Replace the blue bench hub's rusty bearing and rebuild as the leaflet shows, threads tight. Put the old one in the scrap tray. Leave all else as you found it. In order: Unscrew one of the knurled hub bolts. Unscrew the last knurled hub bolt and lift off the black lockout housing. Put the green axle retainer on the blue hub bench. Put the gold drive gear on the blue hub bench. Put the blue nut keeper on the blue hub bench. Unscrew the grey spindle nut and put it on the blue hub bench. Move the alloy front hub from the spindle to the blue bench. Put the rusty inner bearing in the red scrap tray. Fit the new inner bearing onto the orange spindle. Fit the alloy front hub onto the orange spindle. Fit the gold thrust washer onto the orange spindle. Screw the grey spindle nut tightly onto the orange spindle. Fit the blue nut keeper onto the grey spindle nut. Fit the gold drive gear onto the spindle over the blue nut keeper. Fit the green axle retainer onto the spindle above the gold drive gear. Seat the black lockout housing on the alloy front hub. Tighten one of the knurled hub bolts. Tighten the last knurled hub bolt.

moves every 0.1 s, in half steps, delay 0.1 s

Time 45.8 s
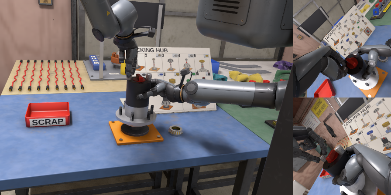C520 R503585486405526484484500599077t517501624i528594625m506595625r483594621e619547416 L495567482502600500492500400010t516468623i525440624m506441623r486457556e455453410

Ri500475500r498494500 L498498499497390503500e499566526
Ri500475500r498493500 L498496499497392503500t504482494i499507498m500506498
Ri500475500r498493501 L502494501499394502500t504483495m500505498
Ri500475500r498493501 L503494503500400503500t503484495e536536554
Ri500475500r498493501 L503492503500416503500t502485495i499507498
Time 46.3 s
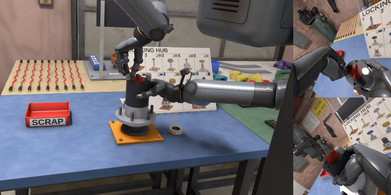C520 R503585486405526484484500599077t517501624i528594625m506595625r483594621e619547416 L494567482501600500587499451011t517467623i525439624m506441624r486457556e458466420

Ri500475499r498494500 L502492501499450502500t502486496i500506498m500504498
Ri500475499r498494500 Lt502487496
Ri500475499r498494500 Lt502488496m500504498
Ri500476500r498494500 Lt502489496i500505498
Ri500476500r498493501
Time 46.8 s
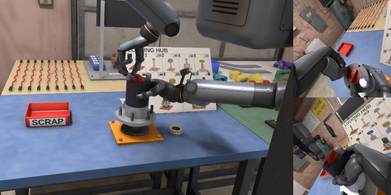C520 R503585486405526484484500599077t517501624i528594625m506595625r483594621e619548416 L494567482500600499598500480011t516467624i525439624m506440624r486457556e462471425

Ri500476500r498493501 L502498501
Ri500476500r498493501 L500502500t502486496i499507498m500505498
Ri500475500r498494500 Lt503483495i499508498m500506497
Ri500475500r498494500 L500500500t503481493i499509497m500507496
Ri500475499r498494500
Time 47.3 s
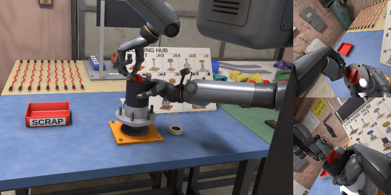C520 R503585486405526484484500599077t517501624i528594625m506595625r483594621e619548416 L494567482500600500598500479010t516467623i525439624m506441623r486457556e462471425

Ri500475499r498493501 L502500501t503482494i499508497m500506497
Ri500475499r498493501 Lt502487496i500506498m500505498
Ri500476500r498493501 Lt501496499i500502499m500502499
Ri500476500r498494500 L500498503t500501500i500499500m500499500
Ri500476500r498494500 L500492503500504500500t500501500i500499500
Ri500475500r498494500 L500488503500514500500t500501500i500498500m500498500e495484493
Ri500475500r498494500 L500490500500544500500t500502500i500497500m500498500e485472480
Ri500475500r498493501 L501498498500574500500t500504500i500496500m500495500r500501502e473464464
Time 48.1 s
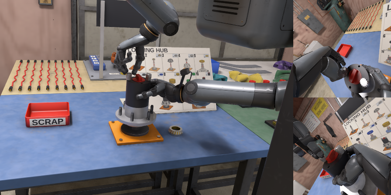C520 R503585486405526484484500599077t517501624i528594625m506595625r483594621e619548416 L494566483500600500597500475014t516469623i525438624m506439623r486457556e462469425

Ri500475499r498493501 L500500497500594500500i500496500r500501505
Ri500475499r498493501 L500500497500606500500t501503500m500496501r500503507e460470433
Ri500475499r498494500 L500502497501610498500r500502507
Ri500476500r498494500 L501500498500610497500m500498501r500501505e464490425
Ri500476500r498494500 L500500497500610500500r500500503
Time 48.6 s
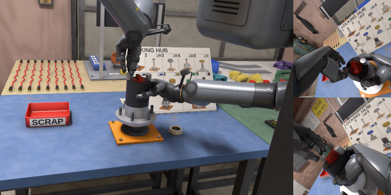C520 R503585486405526484484500599077t517501624i528594625m506595625r483594621e619548416 L494565483500600500533500406024t517473623i525433624m506433624r487460564e453461411

Ri500476500r498494500 L498502499500610500500r500500502
Ri500475500r498493501 L500502500498610499500
Rt504542495i500475499r498493501 L502498501500610497500
Ri500475499r498493501 L500498500500612497500e514502533
Ri500475499r498494500 L497500500500612500500
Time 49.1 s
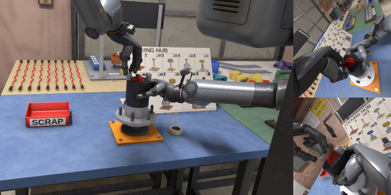C520 R503585486405526484484500599077t517501624i528594625m506595625r483594621e619547416 L494565482500600500435500424024t517473623i525433624m506432625r487460566e451457405

Ri500476500r498494500 L497502500497610500500
Ri500476500r498494500 L500500503498610499500e533532567
Ri500476500r498494500 L503500503498610499500e535544564
Ri500475500r498493501 L502500501497608500500
Ri500475500r498493501 L502502501499608502500
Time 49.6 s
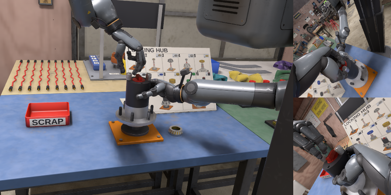C520 R503585486405526484484500599077t517501624i528594625m506595625r483594621e619547416 L494565482500600500402500518024t517473623i525433624m506432625r487460566e458464420

Ri500475500r498493501 L503502503500610500500
Ri500475499r498494500 L505502504499612502500e559528557
Ri500475499r498494500 L505500504499610502500
Ri500475499r498494500 L504502501499608502500
Ri500476500r498494500 L504502501499610502500
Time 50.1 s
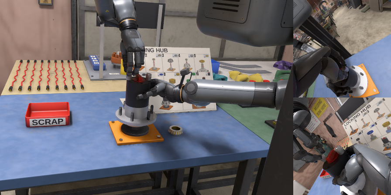C520 R503585486405526484484500599077t517501624i528594625m506595625r483593621e619547416 L493566483501600500466500594024t517473623i525433624m506432625r487460566e473471436

Ri500476500r498494500 L504502501499610502500e552466528
Ri500476500r498493501 L504502501499612502500
Ri500476500r498493501 L503502500499610502500
Ri500475500r498493501 L503502500500610500500
Ri500475500r498494500 L503502500502610501500
